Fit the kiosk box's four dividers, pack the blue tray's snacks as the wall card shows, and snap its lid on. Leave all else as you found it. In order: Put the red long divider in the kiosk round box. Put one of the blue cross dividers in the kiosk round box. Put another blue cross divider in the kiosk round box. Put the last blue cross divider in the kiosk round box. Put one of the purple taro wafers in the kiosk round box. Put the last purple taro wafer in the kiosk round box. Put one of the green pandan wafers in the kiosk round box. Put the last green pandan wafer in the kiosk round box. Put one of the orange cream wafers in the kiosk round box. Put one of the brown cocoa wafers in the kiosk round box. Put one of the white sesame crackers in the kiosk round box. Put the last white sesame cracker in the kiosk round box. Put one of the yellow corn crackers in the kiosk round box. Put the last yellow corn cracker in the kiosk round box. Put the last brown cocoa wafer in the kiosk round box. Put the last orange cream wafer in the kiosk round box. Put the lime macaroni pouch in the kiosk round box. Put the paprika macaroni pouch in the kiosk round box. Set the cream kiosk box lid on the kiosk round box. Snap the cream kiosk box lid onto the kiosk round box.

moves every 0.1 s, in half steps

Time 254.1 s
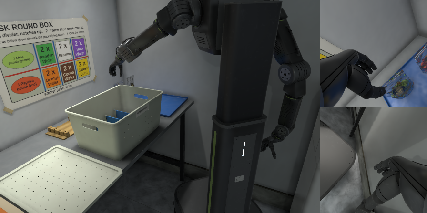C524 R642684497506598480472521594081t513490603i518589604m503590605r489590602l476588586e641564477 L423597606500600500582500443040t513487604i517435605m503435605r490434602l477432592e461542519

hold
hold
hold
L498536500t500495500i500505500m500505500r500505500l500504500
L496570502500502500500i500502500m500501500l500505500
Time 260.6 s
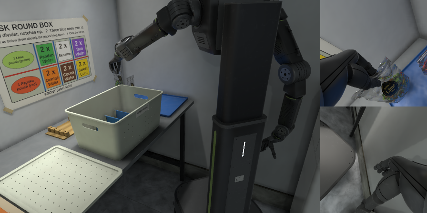C524 R642684497506598480472521594081t513490603i518589604m503590605r489590602l476588586e641564477 L423591606500600500582500442000t510471606i518459605m503458607r490461603l477460592e460540519

hold
hold
hold
hold
hold
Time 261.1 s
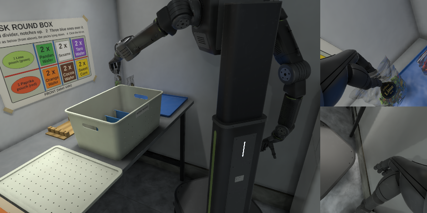C524 R642684497506598480472521594081t513490603i518589604m503590605r489590602l476588586e641564477 L423591606500600500582500442000t512471606i518459605m503459606r490461603l477460592e460540519

hold
hold
hold
hold
hold
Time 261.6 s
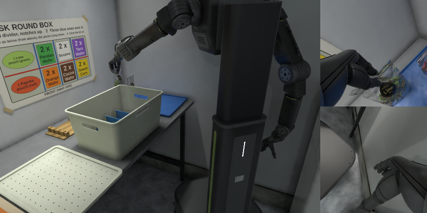C524 R642684497506598480472521594081t513490603i518589604m503590605r489590602l476588586e641564477 L423591606500600500582500442000t509470606i518460605m503458607r490461603l477460592e460540519

hold
hold
hold
hold
hold
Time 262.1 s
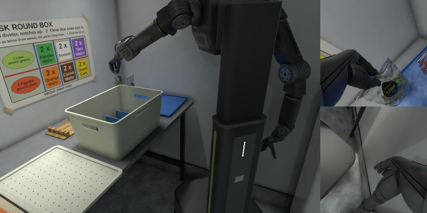C524 R642684497506598480472521594081t513490603i518589604m503590605r489590602l476588586e641564477 L423591606500600500582500442000t510469606i518459605m503458607r490461603l477460592e460540519

hold
hold
hold
hold
hold
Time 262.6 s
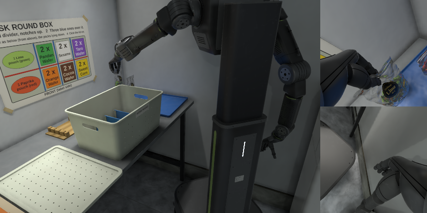C524 R642684497506598480472521594081t513490603i518589604m503590605r489590602l476588586e641564477 L423591606500600500582500442000t512469606i518459605m503458607r490461603l477460592e460540519

hold
hold
hold
hold
L502468464500502500500
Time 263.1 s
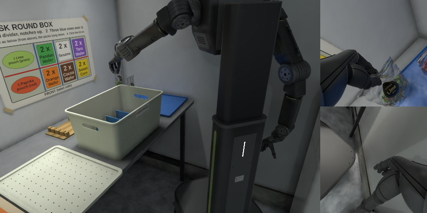C524 R642684497506598480472521594081t513490603i518589604m503590605r489590602l476588586e641564477 L423591606500600500582500442000t513469606i518459605m503459607r490461603l477460592e460540519

L500436430500506500500
L498410398500508500500
L499400386500508500500
L499398382500508500500
L499400382498508498500
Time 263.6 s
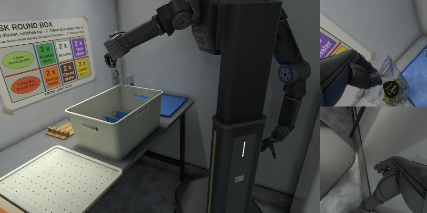C524 R642684496506598480472521594081t513490603i518589604m503590605r489590602l476588586e641564477 L421575587499600501579501439000t514469606i518458605m503459606r490461603l477460592e450534499

L498406378498510498500
L498414374498510498500
L500426366498510498500
L499436362498510498500e505270387
L501450358498510498500e530262410
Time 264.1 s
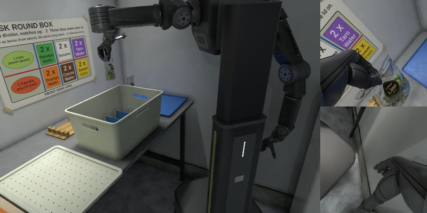C524 R642684496506598480472521594081t513490603i518589604m503590605r489590602l476588586e641564477 L420560562499600501575502433000t514469606i518458606m503459606r490461603l477460592e444505474

L501464354498508498500
L498478348498506496500
L496488344498506496500
L496494344500506496500
L496496344500506498500
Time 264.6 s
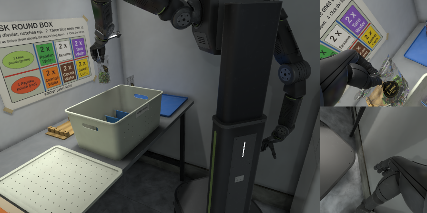C524 R642684496506598480472521594081t513490603i518589604m503590605r489590602l476588586e641564477 L419557533499600501571501429000t514469606i518458605m503458607r490461603l477460592e455471460

L498498346500506498500
L498498346498506500500
L498498348498508500500
L496498348498508500500
L496498348498508498500
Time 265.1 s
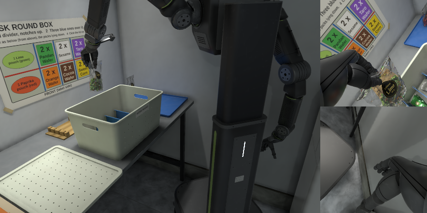C524 R642684496506598480472521594081t513490603i518589604m503590605r489590602l476588586e641564477 L418557502499600501567501426000t513469606i518457606m503459607r490461603l477460592e468458452

L496498348500508498500
L497498350498508498500
L497498358498508500500
L499498396
L502498440
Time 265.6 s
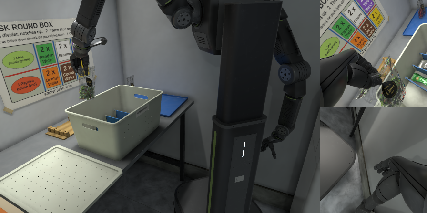C524 R642684496506598480472521594081t513490603i518589604m503590605r489590602l476588586e641564477 L416557476500600501563501423000t514469606i518458606m503459606r490461603l477460592e472453452

L503498478
hold
hold
hold
hold
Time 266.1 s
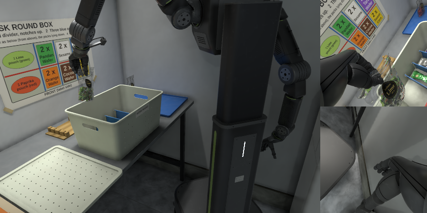C524 R642684496506598480472521594081t513490603i518589604m503590605r489590602l476588586e641564477 L416557474500600500563500423000t517470606i518457606m503460606r490461603l477460592e472453452

Lt496490497
L500500504
L500500506
hold
hold
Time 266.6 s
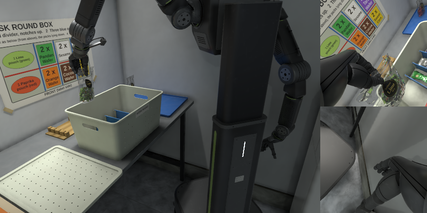C524 R642684496506598480472521594081t513490603i518589604m503590605r489590602l476588586e641564477 L416557474500600500563500423000t518470606i518457606m503460606r490461603l477460592e472453452

hold
hold
hold
hold
hold
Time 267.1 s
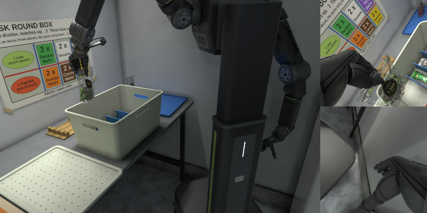C524 R642684496506598480472521594081t513490603i518589604m503590605r489590602l476588586e641564477 L416557474500600500563500423000t518470606i518457606m503460606r490461603l477460592e472453452

hold
hold
L502540502
L502584502
L502624504
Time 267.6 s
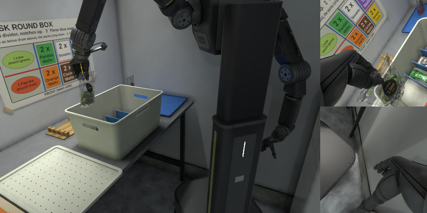C524 R642684496506598480472521594081t513490603i518589604m503590605r489590602l476588586e641564477 L416564474500600500563500423000t518470606i518457606m503460606r490461603l477460592e470457450

L502638504
L502640504
L502640506
L504640506
L502638506
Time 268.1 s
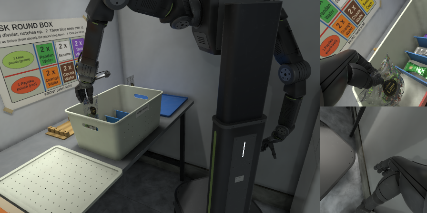C524 R642684496506598480472521594081t513490603i518589604m503590605r489590602l476588586e641564477 L416592474500600501564501423000t518470606i518457606m503460606r490461603l477460592e464482440

L502622506
L500602506
L502580504
L500562504e476550526
Re500502500 L498546504500502500500e441514582
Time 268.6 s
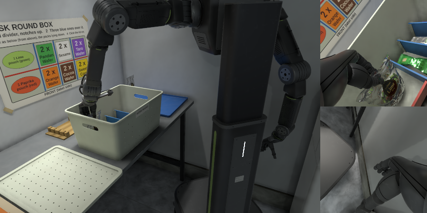C524 R642684496506598480472521594081t513490603i518589604m503590605r489590602l476588586e641564477 L416611475500600501563500423000t518470606i518457606m503460606r490461603l477460592e460501440

L500542500498500500500e425506617
L500542500e431510611
L502534500t495493497i500502499m500499499r500497500l500497501e460518573
Lt495499499i500496500m500493500r500493500l499492501
Lt494503499i500491501m500490500r500487500l500489500
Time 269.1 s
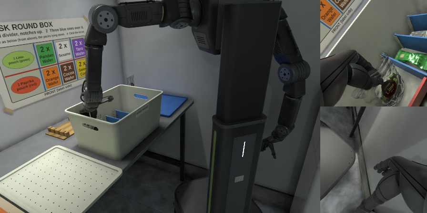C524 R642684496506598480472521594081t513490603i518589604m503590605r489590602l476588586e641564477 L416617475500600500563500423001t516470605i518457606m503456605r490457602l476455592e449503457

Li500490500m500489500l500490500
Lt497504499i500488500m500493500
L502500502500500500500t499502499i500493499m500497500l501496500
Li500499499
Lt501502500i500501499m500499500r500498500l500497500
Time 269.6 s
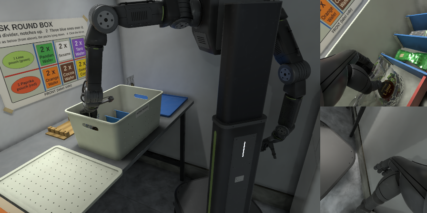C524 R642684496506598480472521594081t513490603i518589604m503590605r489590602l476588586e641564477 L416618474500600500563500423013t512473604i518447606m503448605r490448602l477446592e449503457

L502498502t501507501i500495500m500493500r500492500l500493500
Li500493500m500492500l500493500
Lt500506500m500494500l500494500
hold
hold
hold
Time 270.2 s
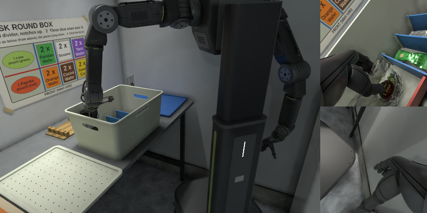C524 R642684496506598480472521594081t513490603i518589604m503590605r489590602l476588586e641564477 L416617474500600500563500423028t513481604i518440605m503440605r490440602l477438592e449503457

hold
Re500500498 L502456502e516462469
L502414502
L500374502
L500358502
L500354502
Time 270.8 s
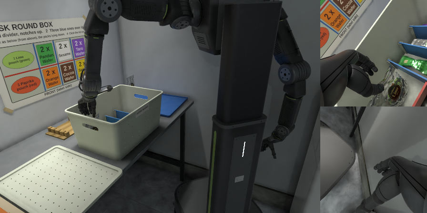C524 R642684496506598480472521594081t513490603i518589604m503590605r489590602l476588586e641564477 L417602474500600500564500423028t513481604i518440605m503440605r490440602l477438592e456490447

L498362504
L498400506
hold
hold
L502492502
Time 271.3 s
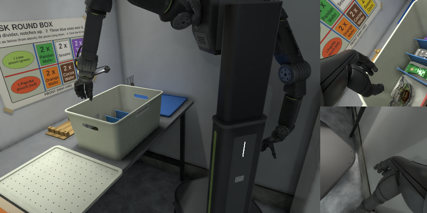C524 R642684496506598480472521594081t513490603i518589604m503590605r489590602l476588586e641564477 L416584475500600500563500423028t513481604i518440605m503440605r490440602l477438592e461475446

hold
hold
L502498502 B502503496
B509512484
B519524468
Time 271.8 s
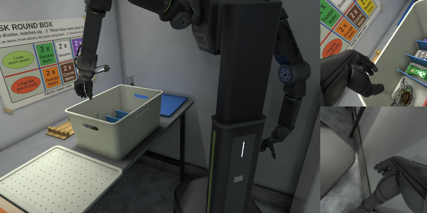C524 R641684496505598480474520594081t513490603i518589604m503590605r489590602l476588586e639564477 L415583477500600500562501422028t513481604i518440605m503440605r490440602l477438592e459475449

B529535453
B535542443
B538545439
B536543441
B530537450
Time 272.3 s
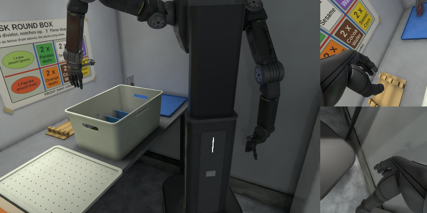C524 R617684495502598479492521597081t513490603i518589604m503590605r489590602l476588586e612564476 L390585521501600500546500411028t513481604i518440605m503440605r490440602l477438592e430475483

B521526464
B511514481
hold
hold
hold
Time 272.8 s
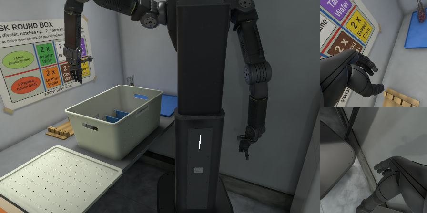C524 R609684495500598479499521598081t513490603i518589604m503590605r489590602l476588586e603564477 L386584536500600500540500408028t513481604i518440605m503440605r490440602l477438592e422474496

hold
hold
hold
hold
hold
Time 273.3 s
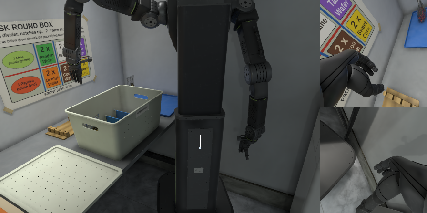C524 R609684495500598479499521598081t513490603i518589604m503590605r489590602l476588586e603564477 L386584536500600500540500408028t513481604i518440605m503440605r490440602l477438592e421475496

hold
hold
hold
L509494517500496500500t500503500i500497500m500496500r500496500l500496500
L518486533500492500500t500506500i500494500m500494500r500494500l500494500
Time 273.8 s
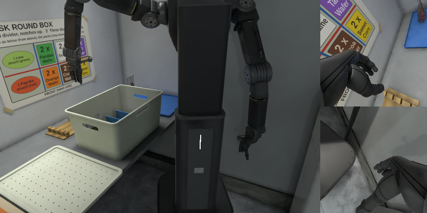C524 R609684495500598479499521598081t513490603i518589604m503590605r489590602l476588586e603564477 L386584536500600500540500408029t513482604i518440605m503440605r490439603l477437592e421475496

L525480547500490502500
L529476550500490500500
L533476554500490498500
L545472573500486498500
L556464599500480498500
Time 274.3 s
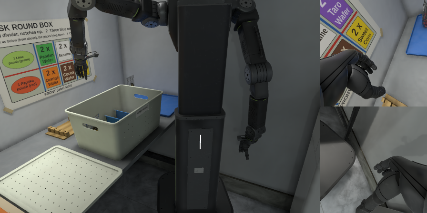C524 R609684495500598479499521598081t513490603i518589604m503590605r489590602l476588586e603564477 L391580546501600500547500412040t513487604i518434606m503434605r489434602l477432592e427484480

L562456618500474500500
L562452630500470502500
L565462636500470502500
L567472638500470502500
L569488638500470502500e435544620
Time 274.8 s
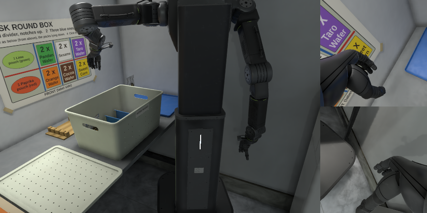C524 R609684495500598479499521598081t513490603i518589604m503590605r489590602l476588586e603564477 L404573570501600500562499422040t513487604i518434606m503434605r490434602l477432592e423504481

L571504636500470502500e435530644
L571522634500470502500e442520668
L570536632500472502500
L568546630500472502500
L568552628500472502500
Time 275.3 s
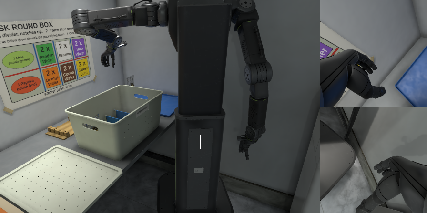C524 R609684495500598479499521598081t513490603i518589604m503590605r489590602l476588586e603564477 L417577596500600499577499436040t513487604i518434606m503434605r490434602l477432592e412507514

L568556626500470502500
L568556626502470502500
L568558626502472502500
L570558626502472500500e571516678
L570558626502472500500e587526665
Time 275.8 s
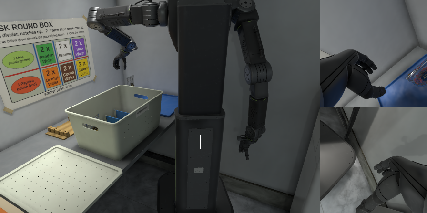C524 R609684495500598479499521598081t513490603i518589604m503590605r489590602l476588586e603564477 L430589621500600499588500452040t513487604i518434606m503434605r490434602l477432592e419506553

L568556620502472500500e597532648
L552542589502480500500
L533524552
hold
hold
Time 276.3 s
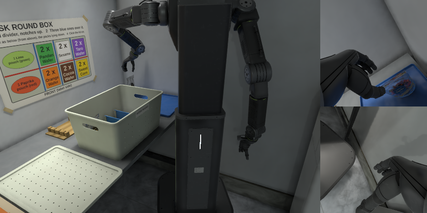C524 R609684496500598479499521598081t513490603i518589604m503590605r489590602l476588586e603564478 L439597638500600500593500464040t513487604i518434606m503434605r490434602l477432592e433511573

hold
L500498498500500500500
hold
hold
L502532500500514500500t500495500i500505500m500505500r500505500l500503500
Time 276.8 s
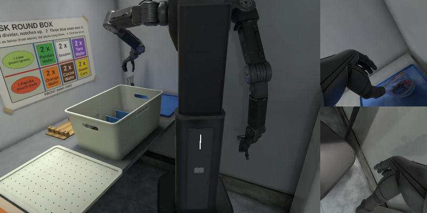C524 R609684496500598479499521598081t513490603i518589604m503590605r489590602l476588586e603564477 L439597638500600500593500464040t513487604i518434606m503434605r490434602l477432592e433511573

L502566502500524500500i500503500m500502500l500505500
L502586502500524500500t500498500m500502500r500502500l500500499
L502586502t500498500i500502500m500501500r500501500l500502500
L502580500t500496499i500503499m500502499
L502572498t500499500i500502500m500501500e529542516
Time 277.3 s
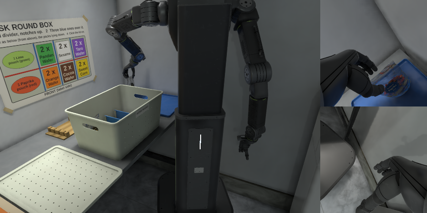C524 R609684496500598479499521598081t513490603i518589604m503590605r489590602l476588586e603564477 L439611638500600499589499454031t513482604i518439605m503438605r490438603l477436592e436518575

L502550498t500496500i500502500m500502500l500501500
L502528498t500499500i500501500m500501500
Lt500501500i500499500
Lt500499500i500503500m500503500r500504500l500502500
Lt500497500i500504500m500505500r500506500l500504500
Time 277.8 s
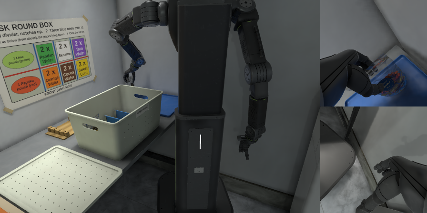C524 R609684495500598479499521598081t513490603i518589604m503590605r489590602l476588586e603564477 L440618638500600500588500453028t513481604i518440605m503440605r490439603l477437592e439522577

Li500505500r500506500l500504500
Lt500496500i500505500m500505500r500506500l500505500
Lt500497500i500505500m500505500r500506500l500505500
Lt500497500i500505500m500505500r500506500l500505500
Lt500497500i500505500m500505500r500506499l500506500
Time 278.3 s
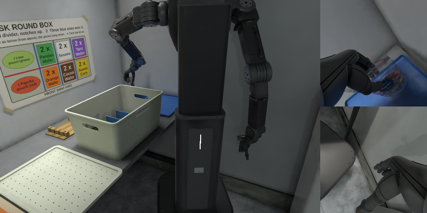C524 R609684495500598479499521598081t513490603i518589604m503590605r489590602l476588586e603564477 L440618638500600500588500453015t513475604i518448605m503448605r490449603l476445592e439522577

Lt500497500i500505500m500505500r500506499l500506500
Lt500496500i500505500m500505500r500506500l500506500
Lt500496500i500506500m500505500l501506500
Lt500495500i500506500m500505500r500505500l501506500
Lt500495500i500507499m500506500r500506500l500506500
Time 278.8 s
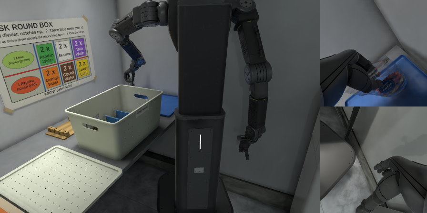C524 R609684496500598479499521598081t513490603i518589604m503590605r489590602l476588586e603564477 L439618638500600500589500453005t513472605i518455606m503455606r489457603l477454592e439522577

Lt500494500i500507498m500506500l500506499
Lt500493499i500506498m500506499
Lt500492499
Lt500491497l500501500
Lt500490497i499505498
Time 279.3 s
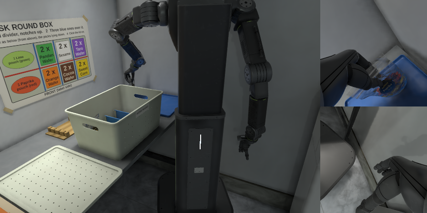C524 R609684496500598479499521598081t513490603i518589604m503590605r489590602l476588586e603564477 L439618638500600500589500453000t513471606i519458606m503458607r489462603l477460591e439522577

hold
hold
hold
hold
hold
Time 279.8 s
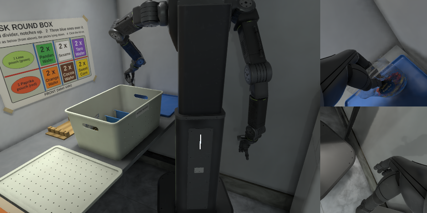C524 R609684496500598479499521598081t513490603i518589604m503590605r489590602l476588586e603564477 L439618638500600500588500453000t511471605i518458605m503458607r489462603l477460592e439522577

L500498496
hold
hold
hold
hold
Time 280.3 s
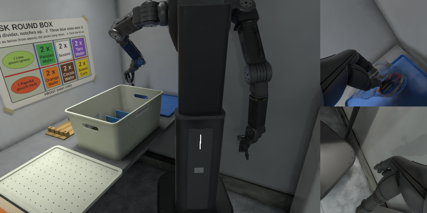C524 R609684495500598479499521598081t513490603i518589604m503590605r489590602l476588586e603564477 L439618638500600500589500453000t511470605i518459605m503457607r489462603l477460592e439522576

hold
hold
L502480498
L502458498
L502424498
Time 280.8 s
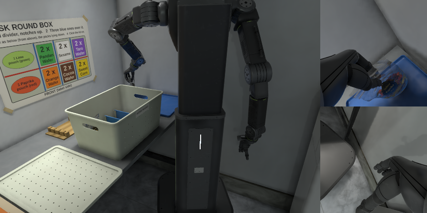C524 R609684496500598479499521598081t513490603i518589604m503590605r489590602l476588586e603564477 L439616638500600500588500453000t512471605i518459605m503459606r489462603l477460592e438521576

L502396498e460438476
L502374498e458428473
L502372498e462430472
L502402498
hold
